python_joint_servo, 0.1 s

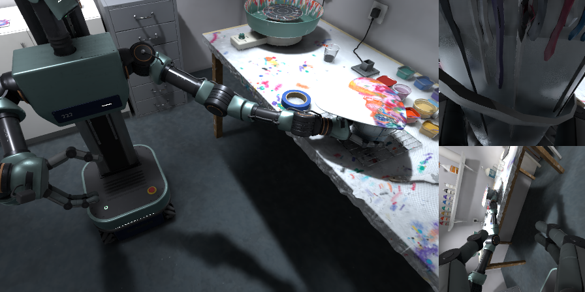R joints 58 -3 92 68 -107 125, 572 -4 181, 12 91 -40, 36 -42 -83, 79, tips 0 -49 145, 12 47 147, -12 47 147. L joints 54 42 39 -42 -30 154, 666 831 54, 51 86 -6, 86 -51 0, 94, tips 0 55 146, 12 -58 147, -12 -54 147. Torso joints 391. Camera 1022 98 678, -61 29 -73, 43 90 0
right.servo_j([1.017, -0.058, 1.607, 1.190, -1.867, 2.174])
right.gripper.move(0.079)
right.move_thumb(0.000, -0.049, 0.145)
right.move_index(0.012, 0.047, 0.147)
right.move_middle(-0.012, 0.047, 0.147)
left.servo_j([0.943, 0.733, 0.681, -0.730, -0.526, 2.690])
left.gripper.move(0.094)
left.move_thumb(0.000, 0.055, 0.146)
left.move_index(0.012, -0.058, 0.147)
left.move_middle(-0.012, -0.054, 0.147)
torso.move(0.391)

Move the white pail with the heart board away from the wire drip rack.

right.servo_j([1.037, -0.071, 1.538, 1.207, -1.834, 2.159])
right.move_thumb(0.000, -0.048, 0.145)
left.servo_j([0.863, 0.729, 0.838, -0.624, -0.623, 2.612])
left.gripper.move(0.079)
left.move_thumb(0.000, 0.039, 0.146)
left.move_index(0.012, -0.047, 0.149)
left.move_middle(-0.012, -0.039, 0.147)
